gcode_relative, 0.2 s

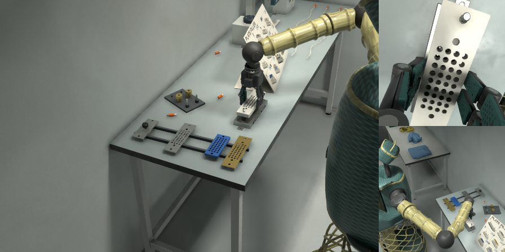R 616 -409 70, 0 0 -100, -100 0 0, 60. Base. Camera 13 1145 1140, 41 -70 -58, -88 -47 -5

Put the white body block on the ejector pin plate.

G91 G1 X0.0 Y0.0 Z0.0 A0.0 B0.0 C0.0 S65.9
